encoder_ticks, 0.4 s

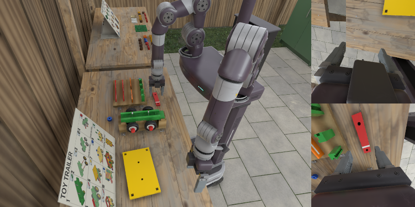R joints 14 -1 96 85 -90 -2 5, 244 -226 841, 1 3 -100, -95 32 0, 62. L joints 34 40 -2 125 -19 5 -33, 377 406 980, 16 14 -98, -30 -94 -18, 94. Torso joints 801. Base. Camera 673 668 1693, -31 -65 -69, -91 41 3
2202,2033,3144,3015,1025,2029,2103,62,2430,2505,2029,3472,1834,2102,1670,94,801,0,0,2048

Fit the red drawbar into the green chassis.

2219,2125,3134,2982,1957,2003,1095,62,2502,2563,1904,3530,2025,2233,1601,94,808,0,0,2048
